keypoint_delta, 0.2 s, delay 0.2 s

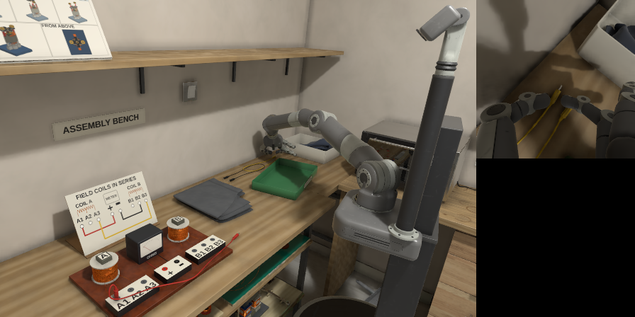R 255 710 1969, 17 82 55, 99 -15 -8, 17, tips 0 -21 158, 30 122 160, 0 19 160, -30 124 157. Base. Camera 743, 2 36 93, 100 -5 0

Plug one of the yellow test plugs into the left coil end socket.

R507494516486516477500517477t500496500i500503497m500504500r500501500 B500500500
